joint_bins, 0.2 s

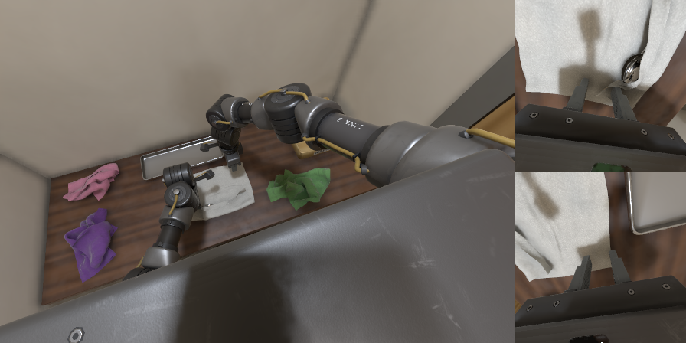R joints 62 -4 -106 36 -60 -7 43, 553 -78 42, 0 -1 -100, 100 -1 0, 32. L joints 12 -7 -25 73 22 -87 93, 462 95 16, 0 0 -100, -100 1 0, 40. Torso joints 945. Base. Camera 110 -22 820, 43 -16 -89, -34 -94 0

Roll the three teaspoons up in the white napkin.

128 128 128 128 128 128 128 74 135 125 132 119 126 130 126 93 128 128 128 128
